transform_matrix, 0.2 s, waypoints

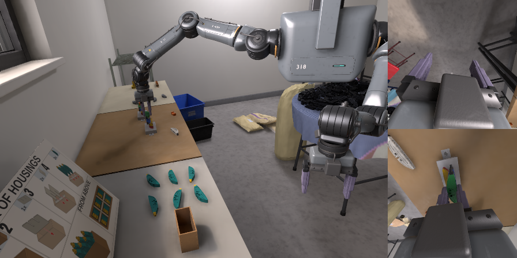R 97 -812 97, 0 0 -100, 50 -87 0, 22. L 547 -20 73, 0 0 -100, 0 -100 0, 94. Base. Camera 1158 -165 532, -85 -31 -41, -31 95 -8
right matrix: 0.867 0.499 -0.002 0.097 0.499 -0.867 0.000 -0.812 -0.002 -0.001 -1.000 0.097; gripper: 0.022
left matrix: 1.000 0.000 0.001 0.547 0.000 -1.000 0.000 -0.020 0.001 0.000 -1.000 0.073; gripper: 0.094
base: 0.000 0.000 0.000

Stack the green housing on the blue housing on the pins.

right matrix: 0.867 0.498 -0.002 0.097 0.498 -0.867 0.000 -0.812 -0.002 0.000 -1.000 0.093; gripper: 0.018
